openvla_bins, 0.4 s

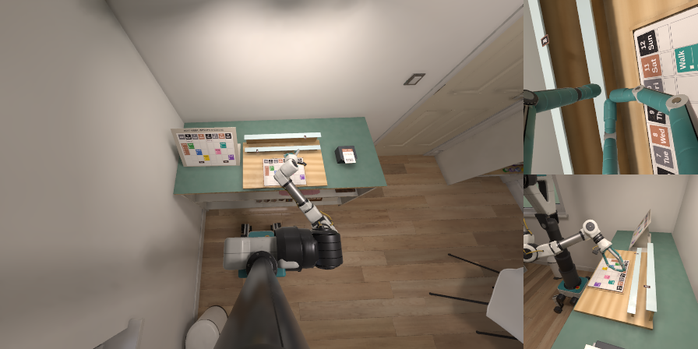R 217 -141 1221, 22 -36 91, -60 68 42, 8, tips 0 -20 200, 5 2 198, -5 2 198. Base. Camera 1194, 0 -38 -93

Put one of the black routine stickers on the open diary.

153 105 137 159 143 83 7 128 128 128 128 128 128 128 128 128 128 128 128
